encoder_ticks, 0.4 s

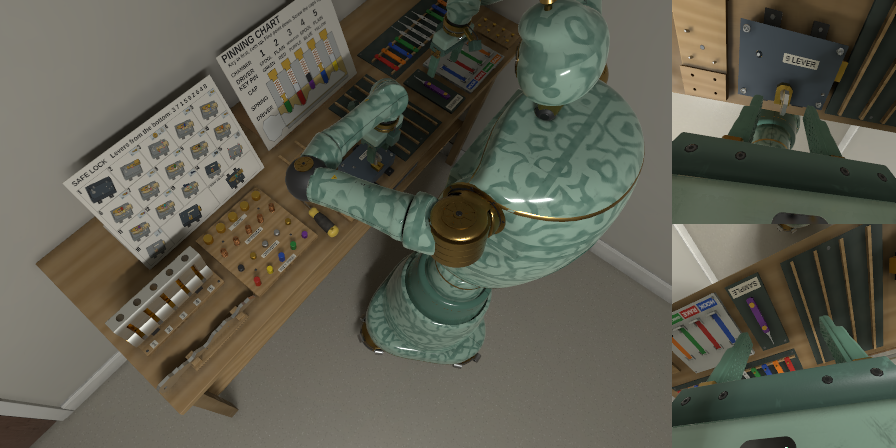R joints 119 69 -118 126 -116 97 -144, 370 -306 1048, 0 0 -100, 17 99 0, 83. L joints 82 15 -91 110 112 -109 -52, 357 4 969, -1 0 -100, -3 -100 0, 50. Torso joints 377. Base. Camera 28 653 1950, 25 -37 -89, -78 -63 4
3401,2828,710,3486,730,3152,408,83,2979,2220,1009,3294,3317,809,1453,50,377,0,0,2048

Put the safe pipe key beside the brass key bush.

3401,2827,711,3486,730,3152,409,83,3089,2286,1040,3362,3452,781,1466,50,377,0,0,2048
